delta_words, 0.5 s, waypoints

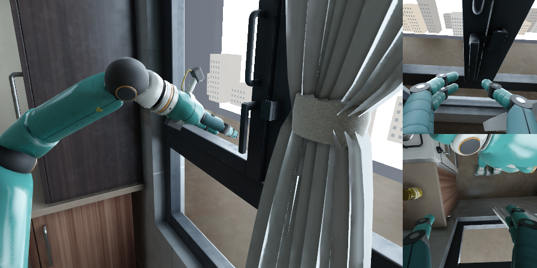R 164 261 -51, 0 100 0, -53 0 85, 126, tips 0 -75 146, 12 74 147, -12 74 147. L 50 179 579, 73 50 47, 53 1 -85, 42, tips 0 30 145, 12 -29 146, -12 -29 146. Camera 1504, 1 31 95, 100 -2 0

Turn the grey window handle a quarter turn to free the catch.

R right 0 L right 34 down 21 away 18 tipaway 0 close 23t500485497i500513498m500513498
